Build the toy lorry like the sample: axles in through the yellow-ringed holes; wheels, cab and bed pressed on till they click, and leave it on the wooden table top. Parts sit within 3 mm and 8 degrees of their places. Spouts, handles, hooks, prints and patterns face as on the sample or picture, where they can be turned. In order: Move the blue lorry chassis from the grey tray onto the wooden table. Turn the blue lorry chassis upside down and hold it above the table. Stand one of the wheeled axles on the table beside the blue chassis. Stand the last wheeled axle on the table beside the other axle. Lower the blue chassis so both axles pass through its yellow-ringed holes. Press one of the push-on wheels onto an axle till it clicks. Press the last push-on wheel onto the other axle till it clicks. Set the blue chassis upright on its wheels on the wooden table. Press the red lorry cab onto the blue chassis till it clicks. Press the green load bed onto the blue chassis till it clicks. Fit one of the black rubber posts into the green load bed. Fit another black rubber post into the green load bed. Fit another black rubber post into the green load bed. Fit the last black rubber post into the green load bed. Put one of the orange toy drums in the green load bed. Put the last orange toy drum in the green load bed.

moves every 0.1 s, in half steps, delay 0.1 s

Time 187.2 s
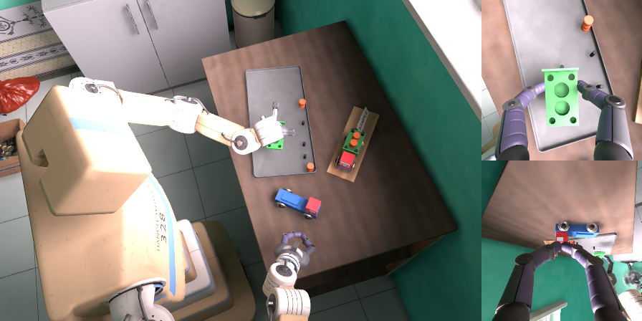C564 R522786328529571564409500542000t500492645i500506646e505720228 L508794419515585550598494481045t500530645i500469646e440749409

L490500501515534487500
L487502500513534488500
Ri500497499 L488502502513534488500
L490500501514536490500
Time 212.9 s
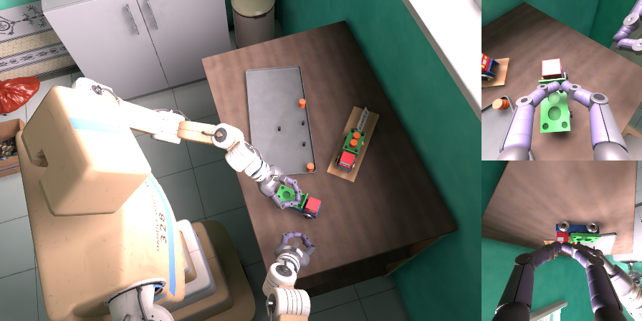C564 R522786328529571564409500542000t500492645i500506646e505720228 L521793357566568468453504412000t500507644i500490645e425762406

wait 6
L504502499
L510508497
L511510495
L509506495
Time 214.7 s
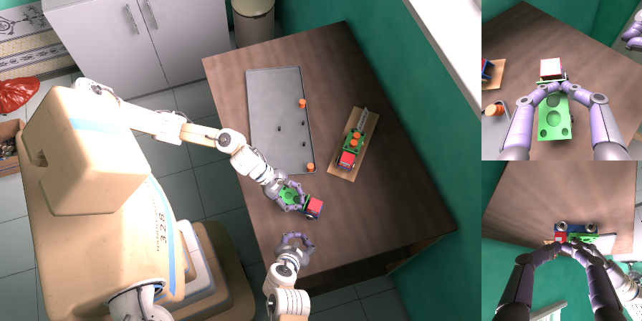C564 R522786327529571564409500542000t500492645i500506646e505720228 L524797356566567468453505412000t500507644i500490645e426762405

hold
hold
hold
L493498504
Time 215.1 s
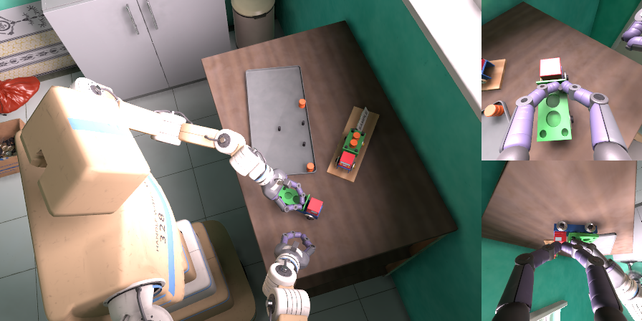C564 R522786328529571564409500542000t500492645i500506646e505720228 L524797356567567468453505412000t500507644i500490645e426762405

L489484505
L483476507
L481474508
L483484505
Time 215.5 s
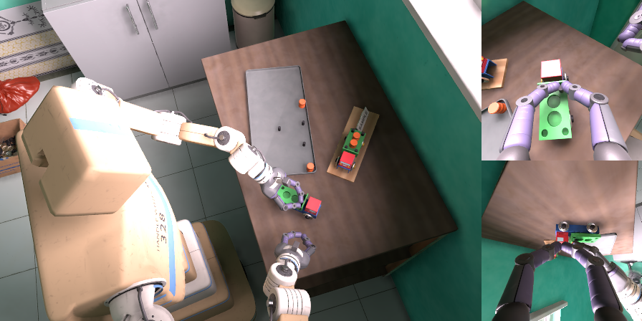C564 R523786328529571564409500542000t500492645i500506646e505720228 L522795357566568468453505412000t500507644i500490645e426762405

hold
hold
hold
hold
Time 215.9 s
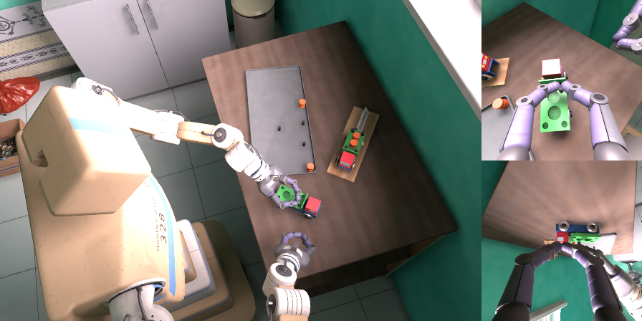C564 R522786328529571564409500542000t500492645i500506646e505720228 L521793357566568468453505412000t500507644i500490645e425763406

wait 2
L504502499
L511506496
L513508494
L509506495
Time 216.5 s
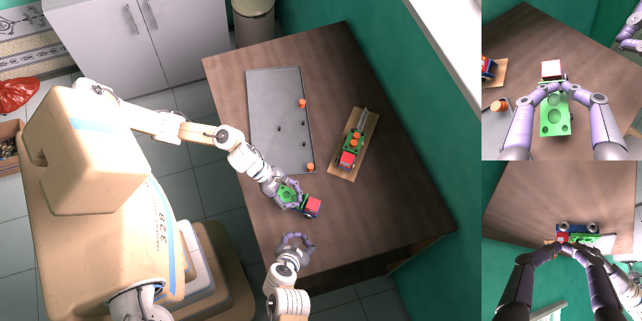C564 R522786328529571564409500542000t500492645i500506646e505720228 L522794357566568468453504412000t500507644i500490645e425762405

L503504497
L500504500
L496506501
L496508501
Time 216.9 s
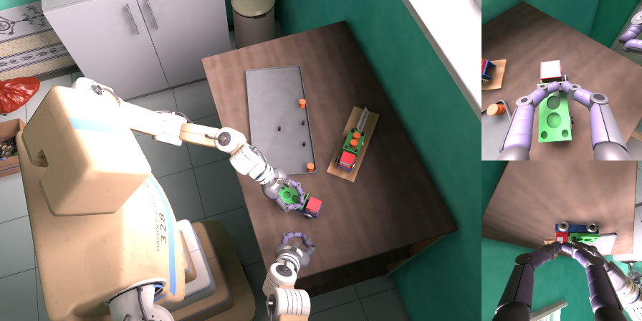C564 R522786328529571564409500542000t500492645i500506646e505720228 L523796356566568468452505412000t500507644i500490645e426762404

L498506501
L498508501
L496512501
L494514502
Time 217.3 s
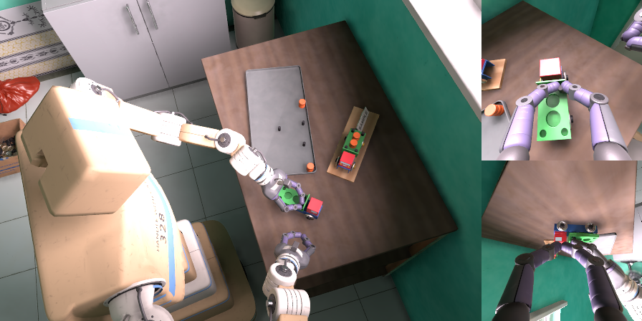C564 R522786327529571564409500542000t500492645i500506646e505720228 L524797356566567468452505412000t500507644i500490645e426762404

L495514504
hold
hold
L495500504e506496505
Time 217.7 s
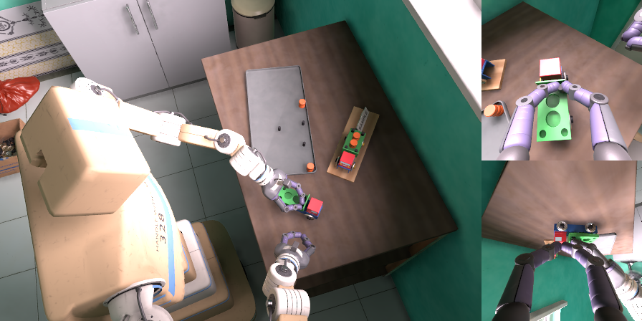C564 R522786327529571564409500542000t500492645i500506646e505720228 L524797356567567467453505412000t500507644i500490645e426762404

R499498504 L491486505e506494506
R506498519 L476476511
R514498538 L458472519
R524500564 L441482526
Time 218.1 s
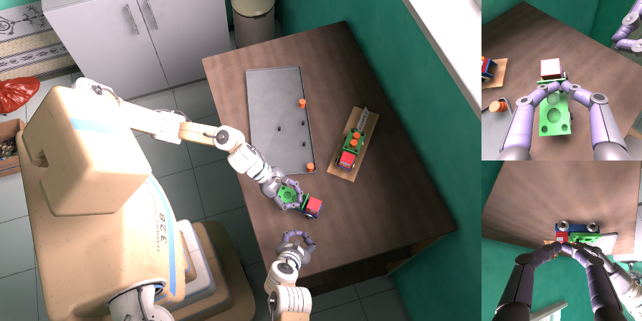C564 R524786330529571564409500542000t500492645i500506646e505720230 L521794357566568468453505412000t500507644i500490645e426762406

R531502582 L439492527
R539504595 L451498523500498500500
R538506591 L467500516
R530512570 L483498507
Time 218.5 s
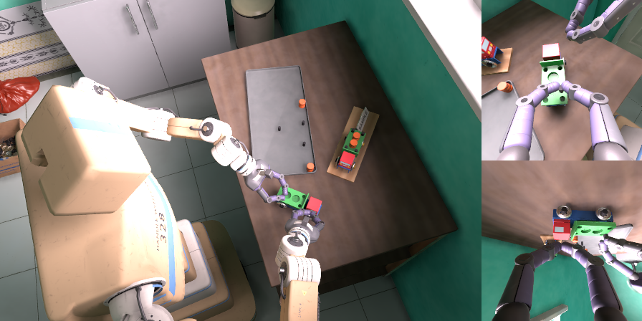C564 R531788347529571564409499541000t500492645i500506646e510722245 L511793362566568469453505412000t500507644i500490645e417766410

R518518547
R508520519
R499520504
R498516499 L498498499
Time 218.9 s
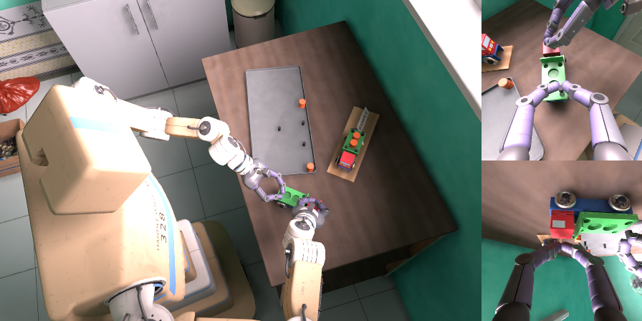C564 R535792355529571564409500542000t500492645i500506646e511725256 L509793363566568469453505412000t500507644i500490645e415766410

R498514499
R498508501
Rt500506498i500491496
Rt500514493i500479488
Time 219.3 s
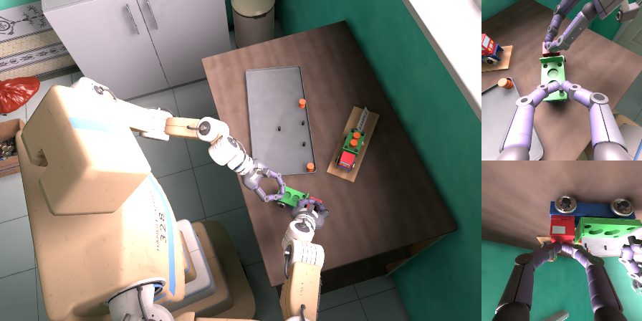C564 R535794355529570565409500542000t500493645i500506646e510727256 L509793363566568469453505412000t500507644i500490645e415766410

Rt500522488i500468480
Ri500469480
Ri500469480
hold
